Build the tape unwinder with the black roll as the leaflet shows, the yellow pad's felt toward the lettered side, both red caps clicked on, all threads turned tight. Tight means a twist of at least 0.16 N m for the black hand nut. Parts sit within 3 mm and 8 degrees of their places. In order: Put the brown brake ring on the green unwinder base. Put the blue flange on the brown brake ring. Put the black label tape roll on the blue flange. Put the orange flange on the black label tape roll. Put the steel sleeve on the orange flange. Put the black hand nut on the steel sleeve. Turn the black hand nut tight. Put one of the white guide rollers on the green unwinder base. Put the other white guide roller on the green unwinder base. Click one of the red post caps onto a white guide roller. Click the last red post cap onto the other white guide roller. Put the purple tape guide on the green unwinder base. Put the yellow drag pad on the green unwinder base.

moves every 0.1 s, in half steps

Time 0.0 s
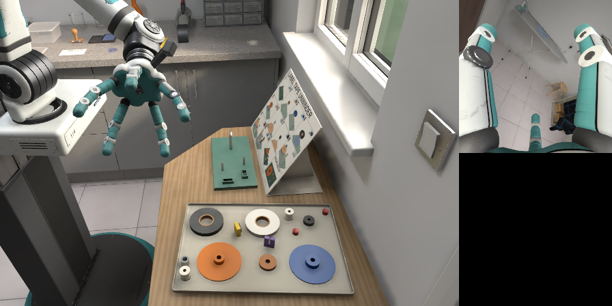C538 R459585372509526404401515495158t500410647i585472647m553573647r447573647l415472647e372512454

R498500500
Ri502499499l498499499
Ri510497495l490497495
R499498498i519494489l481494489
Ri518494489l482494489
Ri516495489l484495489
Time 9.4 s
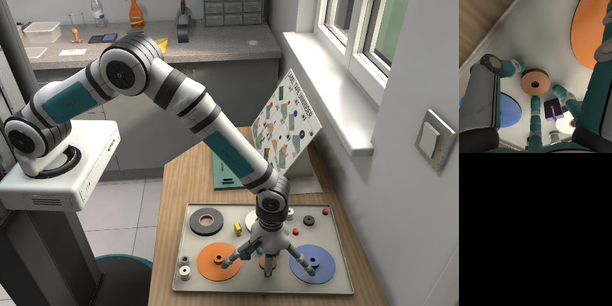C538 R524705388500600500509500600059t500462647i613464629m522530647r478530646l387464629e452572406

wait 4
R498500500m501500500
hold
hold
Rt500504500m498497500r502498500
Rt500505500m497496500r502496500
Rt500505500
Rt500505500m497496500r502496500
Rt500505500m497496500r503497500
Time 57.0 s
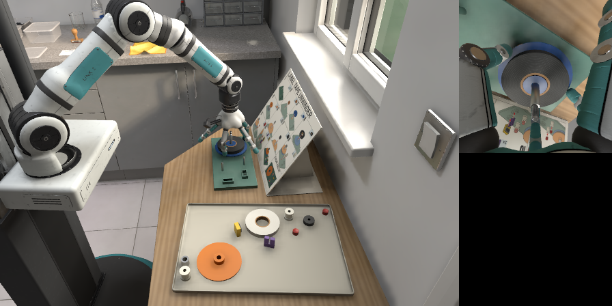C538 R498698515500600500534500594111t500436646i611464631m538552647r463552647l388463630e437568468

R498482500t500503500m498497500r502497500
R498460500t500507500m496494500r504494500
R499432498t500510500m494492500r506492500
R497408495t500511500m493491500r507491500
R497404470503500497500t500511500m493490500r507490500
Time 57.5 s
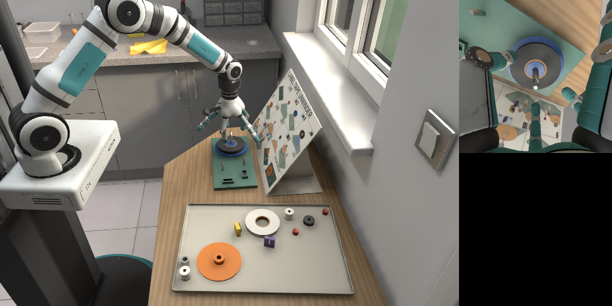C538 R498682515501600500534499594090t500448646i613463629m531543647r469543647l387464629e433561465

R494418433506500491500t500511500m493490500r507490500
R492444397510502484500t500511500m493490500r507490500
R489468382513504479500t500511500m493490500r507490500
R487488375512504474500t500511500m493490500r507490500
R487496373509504473500t500511500m493490500r507490500
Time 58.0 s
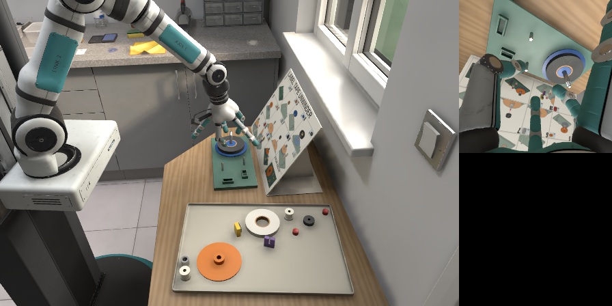C538 R496672487519598510535483592055t500465646i613463629m521529647r479529647l387464629e419543446

R489502376506504475500t500502499m498497499r502497499l501500501
R489504376504504476500t500509497i496501504m494493497r506493497l504501504
R489506376498504481500t500501501i500501500m498498500r502498500l500499500
R491506376495504486500t500502502i500500499m498498501l499500499
R493508375491506494500t500498501i501500499m501501501r499500501
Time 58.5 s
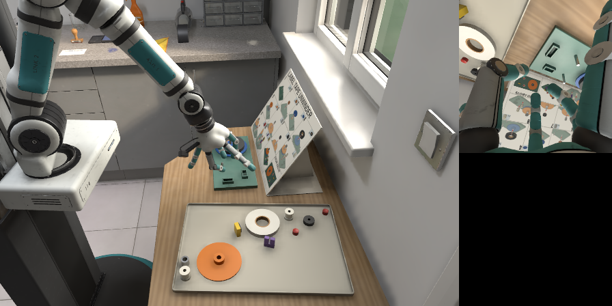C538 R495674454536593510534477591042t500470647i610465632m517523647r483523647l388463630e410537433

R493508375489506502500t500509496i500500499m495493497r505493497l501501501
R493510375487504509500t500502500i504499496m500499500r500499500l498499498
R493512375488504516500t500500501i504499496m500500501r499501501
R495514375489506522500i502499498l497499497
R495514375491506527500i502499498l499500499
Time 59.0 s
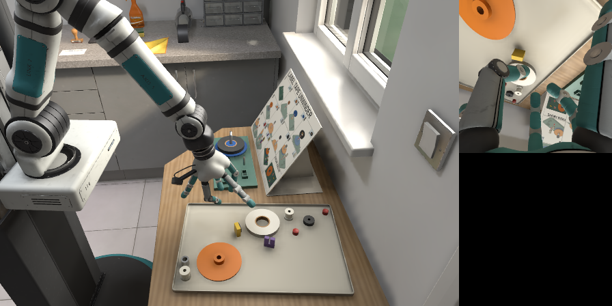C538 R493677421524597500540490591039t500472647i609465633m516522647r483523647l387463629e412537424

R495518375495504530500i502499498r500501500
R495524375499504531500i504499496
R497534386500504527500
R497544401501502521500
R496552431501502515500i502499498
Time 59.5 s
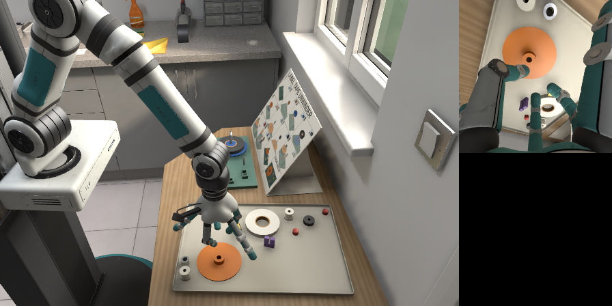C538 R491686392502600501544498590040t500472647i609465633m516522647r484523647l387464629e425545412

R496552464
R497536487
Ri504499496
R500500500
hold
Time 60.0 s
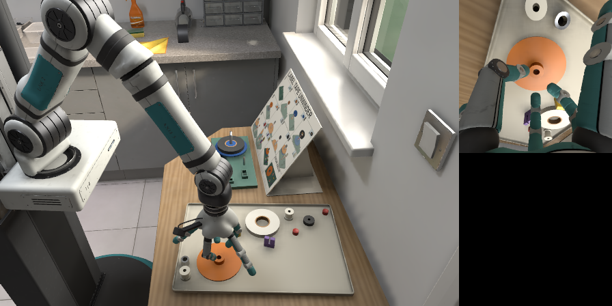C538 R491693389500600500544500590040t500472647i609465633m516522647r484523647l387464629e431549408

Ri502499498
hold
hold
R498500501i504499496
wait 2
R500502500
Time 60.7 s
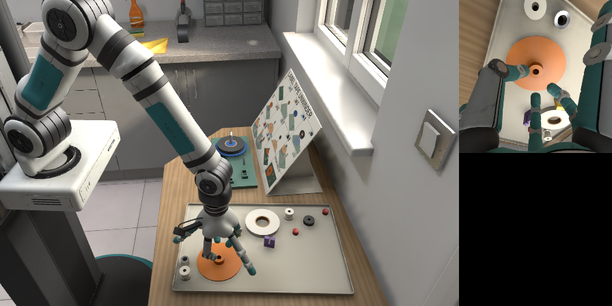C538 R491693390500600500544500590040t500472647i609465633m516522647r484523647l387464629e431549408

R498524500
R498544500500498500500
R498550500
R498540500
R498522500500500500500
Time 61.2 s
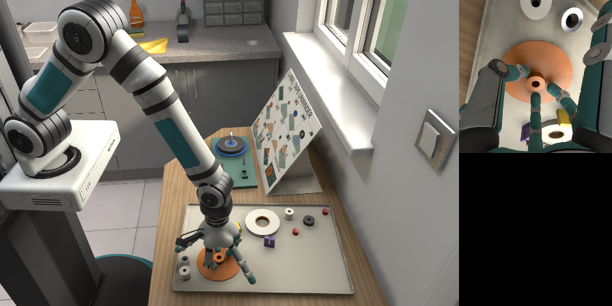C538 R491703390500600500543500590040t500472647i609465633m516522647r484523647l387464629e438555406

hold
hold
Rt500502500m499498500r501498500
Rt500505500m497495500r503496500
Rt500505500r503496500
Rt500505500m496495500r503496500
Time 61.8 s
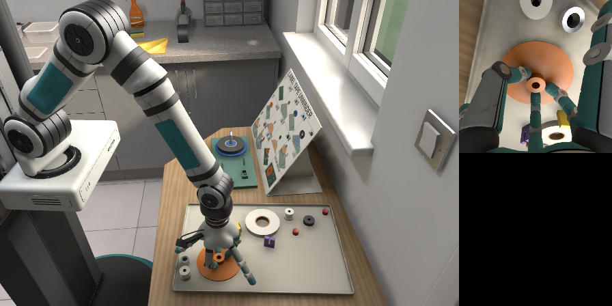C538 R491703390500600500543500590031t500476647i609465633m514518647r486520647l387464629e438555406

Rt500505500m496495500r503495500
Rt500505500m496495500r503495500
R498500500t500500499m499499499r503495500
Rt500503499m498497498r501499499
Rt500511495i503499497m494492495r505494496l503501502
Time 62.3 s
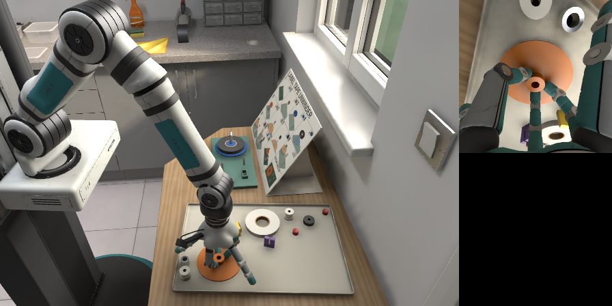C538 R491703390500600500543500590026t500478647i609465633m513517647r488516647l387464629e438555406

Rt500519490i500499500m489486491r509489492l506502505
R498496500t500521488i496501503m488484490r510486491l506502505
R498476500i495502504r510486490l506502505
R500452502t500517491i494502505m490485491r509488492l506502505
R501426513t500515492i494502504m491486492r509490493l506502505
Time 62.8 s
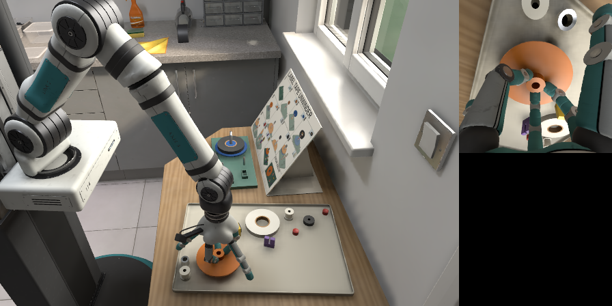C538 R491697390500600500543500590023t500480646i603467638m512516647r488515646l396466636e435553407

R501412529i494502504l506502504
R501412556t500517490m490485490r510489492l506502504
R502422579500498500500t500519489i495501503m488484489r511487491l507502504
R505440598500496500500t500521488i495501503m487482488r512486490l507502504
R506458611i496501502l506502504
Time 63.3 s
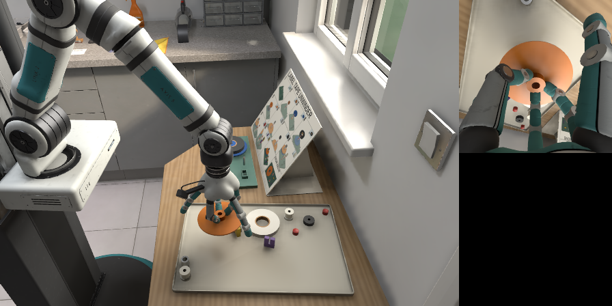C538 R492677409500600499542500591023t500480646i595469643m512516647r489515646l405469643e422542418

R505474616501498502500l505502503
R505482616502496500500i498501501
R505488616i497501501l501500500
R506488619502496500500l501500500
R506490619
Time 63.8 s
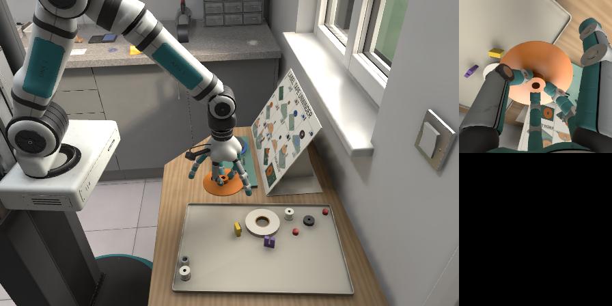C538 R494673441500600499539501592023t500480646i591470644m512516647r489515646l409471645e420541429

R504490618502498500500i498501501l502501501
R505490616502496499500
R507488617
R506488619502498500500
R504488618502498500500
